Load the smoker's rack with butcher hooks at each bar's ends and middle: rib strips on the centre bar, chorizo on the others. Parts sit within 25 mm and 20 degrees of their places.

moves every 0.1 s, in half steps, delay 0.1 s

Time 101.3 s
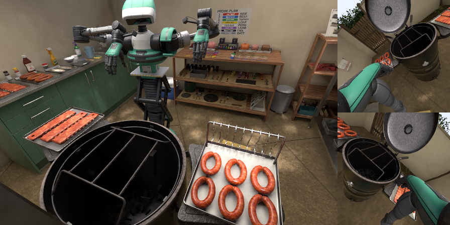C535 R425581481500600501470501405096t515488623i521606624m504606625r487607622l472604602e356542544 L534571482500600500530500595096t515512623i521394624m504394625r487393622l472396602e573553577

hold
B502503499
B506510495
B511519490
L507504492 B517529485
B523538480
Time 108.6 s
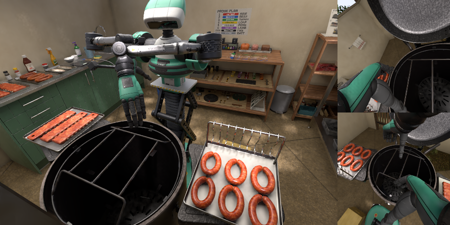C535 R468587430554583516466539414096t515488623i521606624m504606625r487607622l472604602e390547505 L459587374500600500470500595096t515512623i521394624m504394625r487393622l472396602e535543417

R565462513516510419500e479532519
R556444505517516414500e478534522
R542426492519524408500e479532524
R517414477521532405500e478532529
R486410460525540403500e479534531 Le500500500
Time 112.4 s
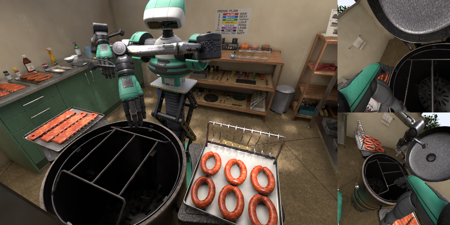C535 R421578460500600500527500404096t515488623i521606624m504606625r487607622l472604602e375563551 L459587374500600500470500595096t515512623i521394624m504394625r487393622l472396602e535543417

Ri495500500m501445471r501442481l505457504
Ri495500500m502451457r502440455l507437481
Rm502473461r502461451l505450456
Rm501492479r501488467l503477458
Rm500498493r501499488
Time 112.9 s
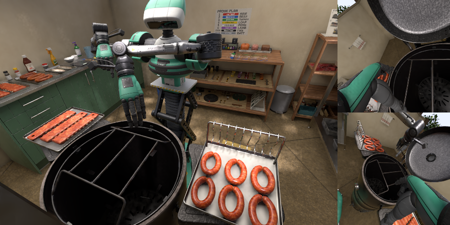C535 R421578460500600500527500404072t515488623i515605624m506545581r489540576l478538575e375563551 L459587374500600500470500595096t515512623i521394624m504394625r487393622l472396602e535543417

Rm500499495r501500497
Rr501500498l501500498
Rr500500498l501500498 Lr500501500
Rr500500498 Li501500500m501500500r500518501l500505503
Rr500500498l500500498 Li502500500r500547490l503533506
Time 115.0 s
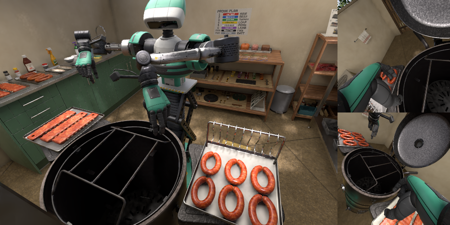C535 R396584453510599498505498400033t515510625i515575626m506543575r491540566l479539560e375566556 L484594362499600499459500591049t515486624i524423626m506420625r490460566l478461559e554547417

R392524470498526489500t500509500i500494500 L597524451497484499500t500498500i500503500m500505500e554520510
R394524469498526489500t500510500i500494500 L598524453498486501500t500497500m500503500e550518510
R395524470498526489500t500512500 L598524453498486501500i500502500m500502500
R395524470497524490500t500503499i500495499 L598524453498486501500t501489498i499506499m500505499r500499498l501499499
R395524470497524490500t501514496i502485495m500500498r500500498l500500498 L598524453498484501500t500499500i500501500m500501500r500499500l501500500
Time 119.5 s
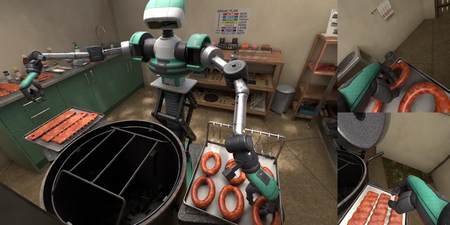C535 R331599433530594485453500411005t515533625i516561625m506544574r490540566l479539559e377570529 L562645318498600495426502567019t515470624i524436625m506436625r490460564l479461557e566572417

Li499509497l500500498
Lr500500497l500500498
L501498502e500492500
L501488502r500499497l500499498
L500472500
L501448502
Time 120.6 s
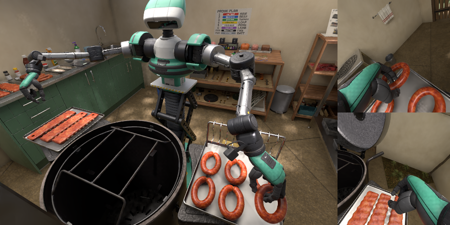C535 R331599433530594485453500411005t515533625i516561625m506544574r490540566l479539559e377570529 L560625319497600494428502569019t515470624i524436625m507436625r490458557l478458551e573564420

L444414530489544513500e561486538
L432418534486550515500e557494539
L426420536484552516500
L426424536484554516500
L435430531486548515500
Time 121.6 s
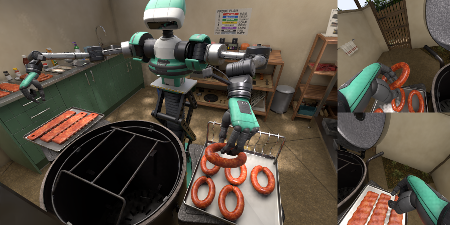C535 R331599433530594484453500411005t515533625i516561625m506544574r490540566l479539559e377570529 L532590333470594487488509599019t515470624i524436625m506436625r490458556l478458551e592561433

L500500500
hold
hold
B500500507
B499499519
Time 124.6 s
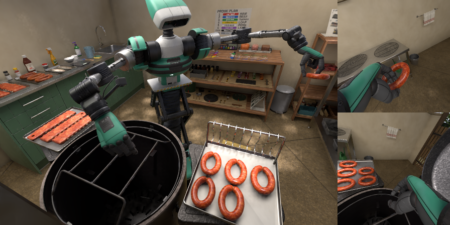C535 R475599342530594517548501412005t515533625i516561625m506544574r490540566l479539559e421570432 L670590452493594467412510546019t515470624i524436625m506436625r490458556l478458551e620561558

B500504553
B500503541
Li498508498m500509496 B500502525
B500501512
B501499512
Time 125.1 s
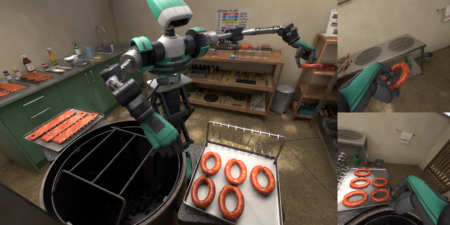C535 R500599341527594520558501419005t515533625i516561625m506544574r490540566l479539559e434570424 L679590475497594466407510534019t515470624i524436625m506436625r490458556l478458551e616561574

B502498523
B503497538
B505496551
B506495563
B506495570
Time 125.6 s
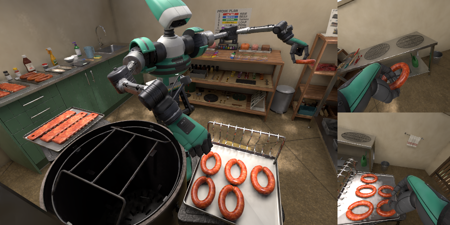C535 R523599341525594523568500427005t515533625i516561625m506544574r490540566l479539559e445570417 L684589496502594466403510522019t515470624i523436625m507437625r490458556l478458551e610561584

B507494574
B507494574
B507495572
B506496565
B505496555
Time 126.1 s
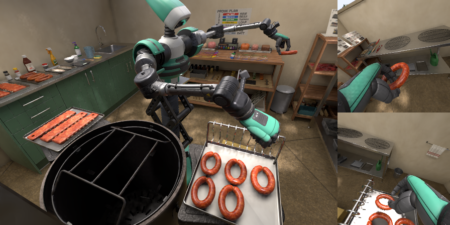C535 R570599349518594529585500447005t515533625i516561625m506544574r490540566l479539559e476570403 L685589541511594468401510496019t515470624i523436625m507437625r490458556l478458551e592561607

B503497542
B502498527
B501499512
hold
hold
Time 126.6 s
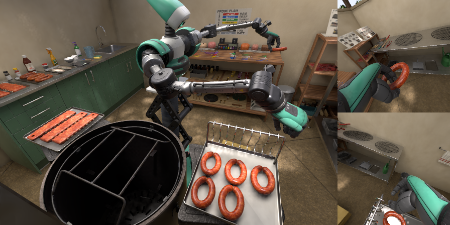C535 R589599357514594531590501457005t515533625i516561625m506544574r490540566l479539559e492570399 L682589560514594469402510485019t515470624i523436625m507437625r490458556l478458551e580561617

hold
Lt501484496i500508498m499509496
hold
hold
hold
R501510502
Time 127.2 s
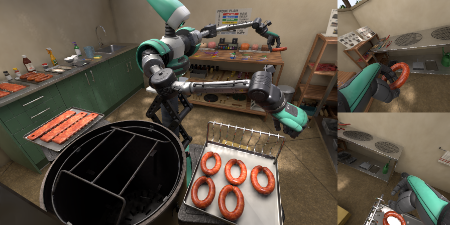C535 R589599357514594531590500457005t515533625i516561625m506544574r490540566l479539559e492570399 L683590560514594469402510485019t515470625i524436626m506437625r490458556l478458551e580561617

R504524507
R506538510500498500500
R507546512500496500500
R510552513
R510550513499498498500
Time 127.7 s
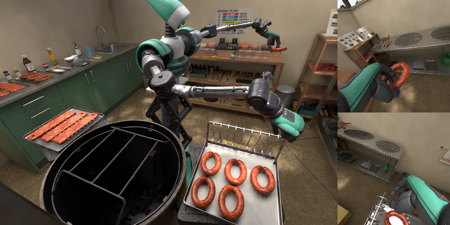C535 R590607359514594531591500458005t515533625i516561625m506544574r490540566l479539559e491575399 L683590560514594469402510485019t515470625i524436626m506437625r490458556l478458551e580561617

R506540510
R502526508500498500500
R502512503
hold
hold
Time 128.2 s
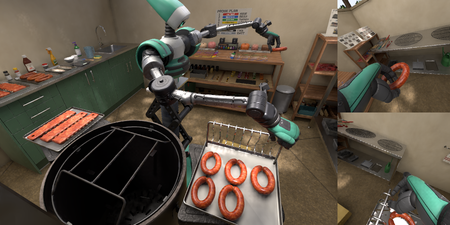C535 R591615361514594531591500459005t515533625i516561625m506544574r490540566l479539559e491577399 L683589560514594469402510485019t515470625i524436626m506437625r490458556l478458551e580561617

Rt500505500i500499501
R498500501t500507500i500496501 Lt500483495
Ri500495500
Rt501506500i501493500
Rt500505500i501493500
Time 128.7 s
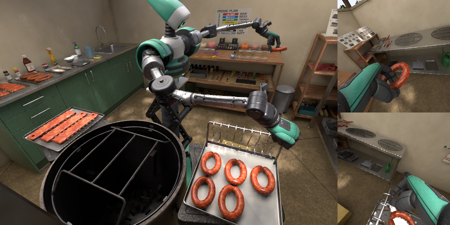C535 R591615361514594531591500459000t515539625i516557626m506544574r490540566l479539559e491578399 L683590560514594469402510485019t515470625i524436626m506437625r490458556l478458551e580561617

Rt500503499
Rt500507498i501493498r500500499
Rt501510496i502491496m500500497r500500497l500500497
Ri501493497l501500497
Rt501513497i501492497m500500497r500500497
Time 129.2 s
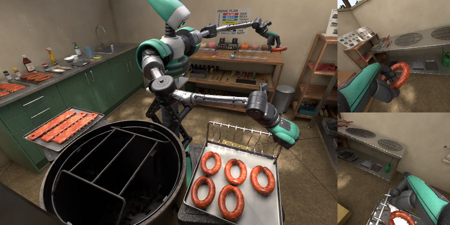C535 R591615361514594531591500459000t515541625i517550625m506544572r490540565l478539558e491578399 L683590560514594469402510485019t515470625i524436626m506437625r490458556l478458551e580561617

R499494498t502514497m500500497r500500497l501501498
R498488497m500500497r500500497l501500498
R498476497
R497464495t503513496i501495498m500500497r500500497l500500498
R495452491t502511497i500497499m500500497
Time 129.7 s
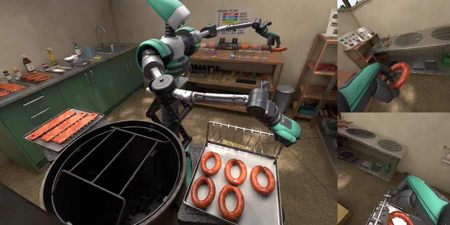C535 R591612360514594531591500459000t514540626i517550625m506544568r491540561l480539555e491577399 L683590560514594469402510485019t515470625i524436626m506437625r490458556l478458551e580561617

R492446486m500501498r499501499
R490442483498500501500t502511497r499502500l500501500
R486440480 L497498499
R482438480497500502500 L492498493498504501500t502483495
R478434482495500503500 L484498484495512503500
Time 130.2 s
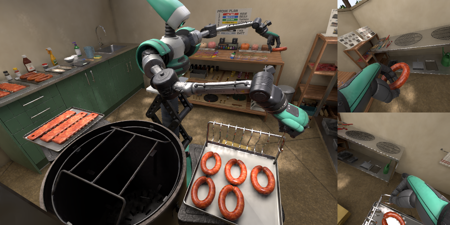C535 R588596356513595530591500459000t514541626i517551626m506545566r490541559l479541554e494569399 L682590559513594469401509486019t515470625i524436626m506437625r490458556l478458551e580561617

R476428491490498503500e490460499 L469500467491522505500
R477426504490496503500e486460496 L453500451487532510500
R477428520491492505500e486470499 L440500435482544513500
R480436537493486504500 L431500424478554515500
R484450556494478501500t503512496i501494498 L429500421475560517500
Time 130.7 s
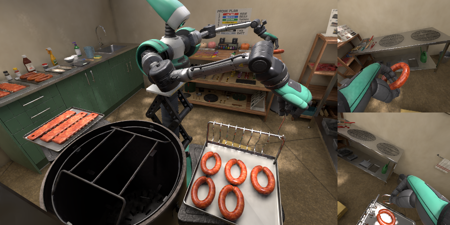C535 R583579357509597523593500463000t514541626i517551626m506545566r490541559l479541554e492562399 L671590547496590458401501513019t515470625i524436626m506437625r490458556l478458551e579562618

R487464574496468500500t503513496i501493498r500501499l500500499 L431502420475562517500
R489476589497460502500t503514495i501492497m500500499r500501498 L433502421473562518500
R492484602498454501500t503515495i502491497m500500498l500501498 L432502419473560518500
R491488609500450500500t501514495i502487495r500501498 L433504421474560519500e537494456
R491490616501446502500t501513495m500500498r500501498 L433504421476562518500
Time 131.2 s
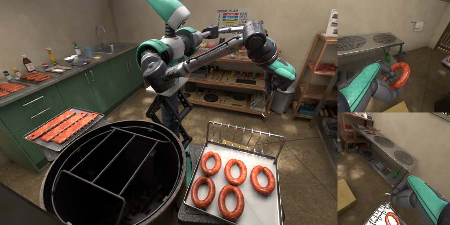C535 R580572378502598521600499495000t515544625i517553626m506545565r490542558l478541552e487562398 L651591526457576452422495562019t515470625i524436626m506437625r490458556l478458551e583563614

R492488618501444502500l500500499 L434502418475562517500
R492490618501444502500e511500503 L431506417473560518500
R492490618502444499500 L430506415473560518500e545540418
R491490621502444499500 L429504414476560518500e545558402
R491490621501444502500 L426508411476560518500e536564394
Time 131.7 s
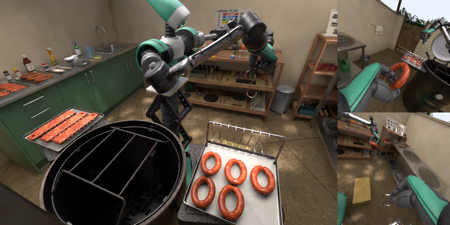C535 R577569408492598519590500543000t513544625i516552626m506545563r490543556l478542551e488563398 L632591505424558471467504594019t515470625i524436626m506437625r490458556l478458551e595565597

R493486620501444502500 L426504411478556517500e526560386
R492490618501444502500 L429506414480546514500e512558396
R490490619502446499500 L437502419485534511500e503552406
R492490615502450499500 L446502427491522508500e496544424
R495492607500454500500 L453500435496512505500e495530443
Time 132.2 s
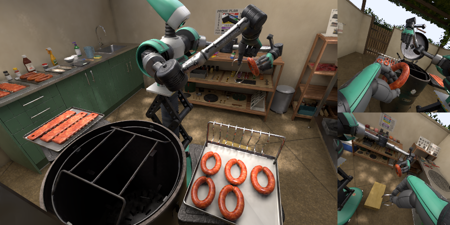C535 R574566439484598512559500580000t513544625i516552626m506545563r490543556l478542551e499563401 L613592484410544498507518598019t515470625i524436626m506437625r490458556l478458551e601581569

R502494596501462502500 L462498441i498509497e495518459
R508498583501470502500 L469500446498502501500e492516463
R516500564500480500500 L480500465e495512475
R521504548500486500500 L490500483
R522504534502492499500
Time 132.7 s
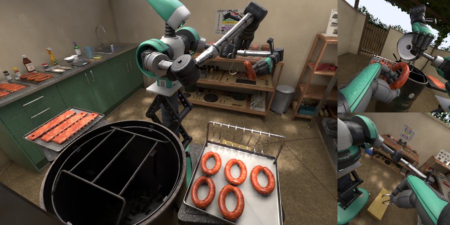C535 R576565460480598507535501594000t513544625i516552626m506545563r490543556l478542551e512561408 L605592471410543501511520597019t515470625i523436625m506437625r490458556l478458551e599587557

R518506524
R514504513
R507502505
hold
hold
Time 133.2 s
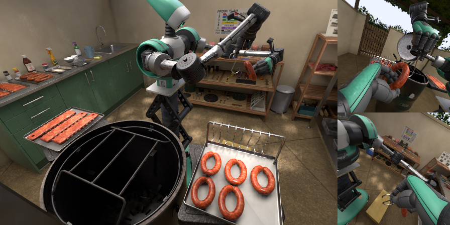C535 R580567464480598507532500595000t513544625i516552626m506545563r490543556l478542551e517561412 L605592471410543501510520597019t515470625i523436625m506437625r490458556l478458551e599587557

hold
L487496498
L475494496500502500500
L463494496502502499500
L456496495503502501500
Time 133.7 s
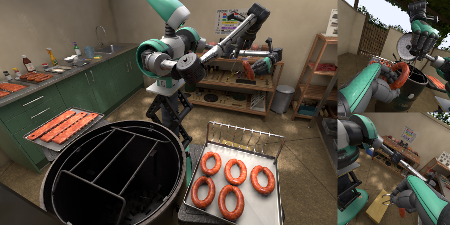C535 R580567464480598507532500595000t513544625i516552626m506545563r490543556l478542551e517561412 L602591470410543502511520597019t515471625i523436625m506437625r490458556l478458551e599587558

L455502498
L459508501
L469520502
L478528501
L482532501
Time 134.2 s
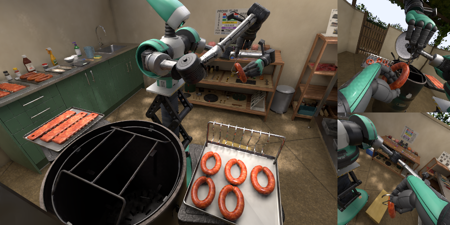C535 R580567464480598507532500595000t513544625i516552626m506545563r490543556l478542551e517561412 L592594470410543503512519598019t515471625i523436625m506437625r490458556l478458551e598591564

L484530500
L481524499t500483495i499508498m500508497
L483516498
L488508500
hold
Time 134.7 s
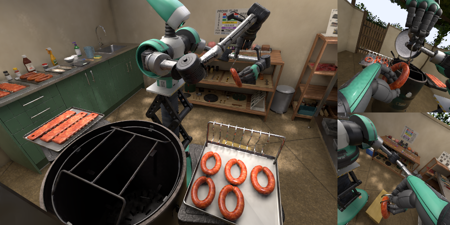C535 R580567464480598507532500595000t513544625i516552626m506545563r490543556l478542551e517561412 L587601470409542503512519598019t515470625i523436626m506437625r490458556l478458551e597595566

hold
hold
Lt500491498i500504499m500504499
Lt501500500i500501500m500501500
L500498500t500501500i500499500m500499500
Lt500501500i500498500m500498500
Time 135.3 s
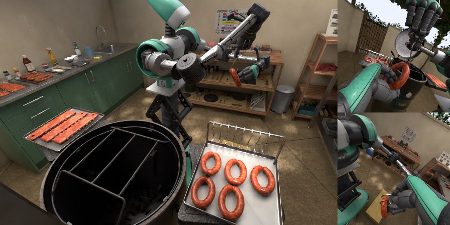C535 R580567464480598507532500595000t513544624i516552626m506545563r490543556l478542551e517561412 L587601470409542503512519598021t515472625i523436626m506436626r490458556l478458551e597595566

Lt500501500i500497500m500497500
Lt500502500i500498500m500497500
Lt500506499i500494499m500494499r500500503l500501503
Li500496500m500495500r500501504
Lt500503500i500497500r501503504l501502506
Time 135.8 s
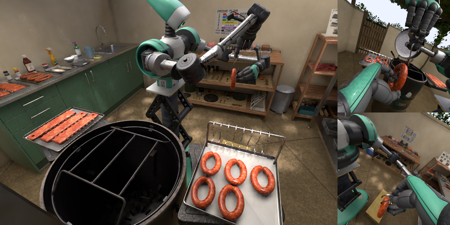C535 R580567464480598507532500595000t513544624i516552626m506545563r490543556l478542551e517561412 L587601470409542503512519598031t515476625i523430625m506431625r490458558l478459552e597595566

Lr500501505
L510494501l500500503
L531486501r500500504l500500502e506482490
L544478509502496496500t500498500i500502500m500502500r500500502l500500502
L548476523507488492500r500500502l501501502
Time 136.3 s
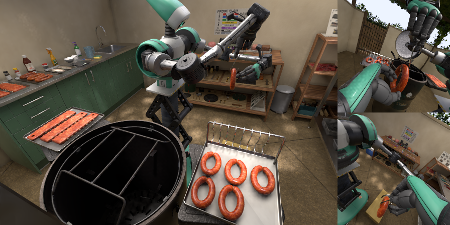C535 R580567464480598507532500595000t513544624i517552626m506545563r490543556l478542551e517562412 L591599470410543502511519598035t515478625i523428626m506429625r490460564l478460558e597594565

R492500493500504500500 L549476545513476483500m500501500
R480500486500512500500 L551474568520464475500r500500501
R466498473500524500500 L552472586528454468500
R451498459500536500500 L554468594530448464500e480436625
R434500441503548501500 L555468595531446461500e471432614
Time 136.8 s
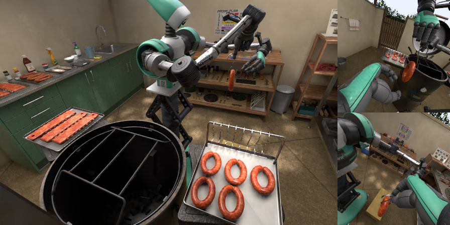C535 R576567460481598509544500590000t513544624i517552626m506545563r490543556l478542551e512563408 L606593485422561486484502599031t515476625i523430626m506430625r490460566l479461560e598585583

R419502427503560501500 L555470591533446460500e463436600
R412504419503568501500 L554474589534444462500
R408502417503574501500 L555474591534444462500
R406502418503576501500e322492496 L555478595533442465500
R407502419502576503500e324486518 L557482599534442467500
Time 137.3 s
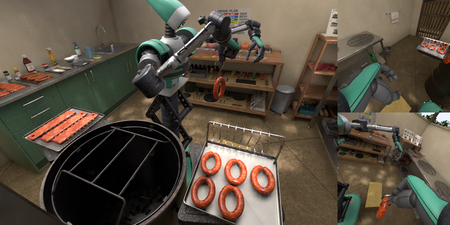C535 R554568441490598520586498550000t513544624i517552626m506545563r490543556l478542551e476566396 L622587509459588477436490576031t515476625i523430626m506430625r490460566l479461560e588570608

R407502419502576503500 L559486602533440469500
R406502418501576502500 L562492603532438472500
R406504413501576502500 L564500604532436475500
R405502407503576501500 L565502605531436478500
R407502403503574501500 L565508608531434482500
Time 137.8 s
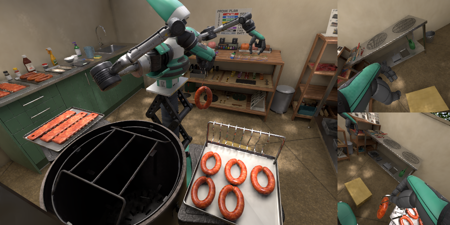C535 R531569419505597524599499483000t513544624i517552626m506545563r490543556l478542551e433563408 L640585536494599490404497528031t515476625i523430626m506430625r490460566l479461560e579566618

R411500401503572501500e418498582 L563514609529432483500
R415500401500570500500e440500572 L565520608527432487500
R420500396500570500500 L564524606525430488500
R423500394502570499500 L562528607524430489500
R424500392502570499500 L562530607525428490500
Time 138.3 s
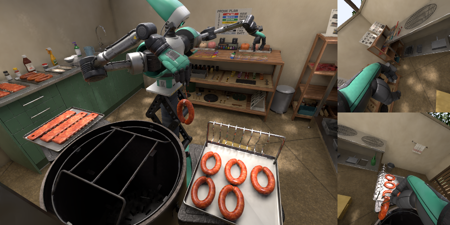C535 R508570393520596517568499427000t512544624i517552626m506545563r490543556l478542551e412561429 L657589566507599513406511468031t515476625i523430626m506430625r490460566l479461560e579566618

R424498392502570499500 L559530602521432492500
R426498392502570499500e496478514 L554528594519438493500
R424500396501570497500e500478507 L544524576515452494500e529504470
R416500403499570498500e501478506 L532518551511468496500
R403500415499570498500 L517510529508482498500
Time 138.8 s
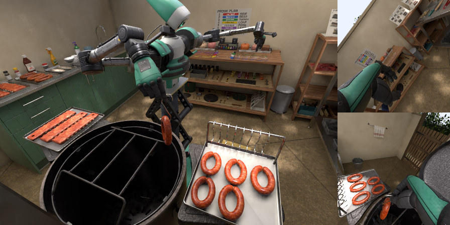C535 R489570365529596503511500401000t512544624i516552626m506545563r490543556l478542551e408556437 L670594590503595531436525428031t515476625i523430626m506430625r490460566l479461560e586569611

R390504429499570498500 L506508510504492500500
R383504445498566497500 L500502504
R381502458498562497500
R388506470498556497500
R405514479499546498500
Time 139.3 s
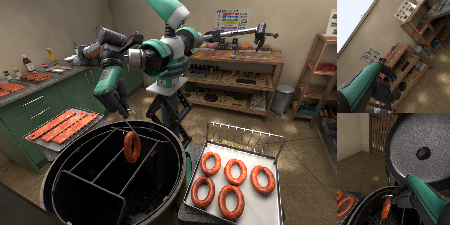C535 R460570349529594485454500411000t512544624i516552626m506545563r490543556l478542551e406551443 L672595593502594533440527425031t515476625i523430626m506430625r490460566l479461560e587569609

R426528483499536498500t504513496
R446546487500526500500
R464572490500518500500
R483598494500510500500
R492618498
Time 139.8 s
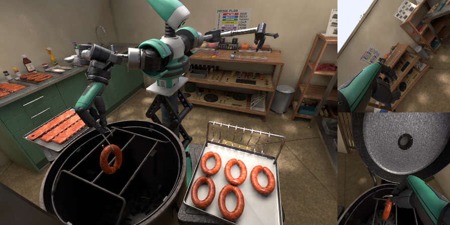C535 R444583346525594477432500426000t512544625i517552626m506545563r490543556l478542551e405551448 L672595593501594533440527425031t515476625i523430626m506430625r490460566l479461560e587569609

R498626501
R501620502
R502608499e500520488
R499586491e502522483
R491564477
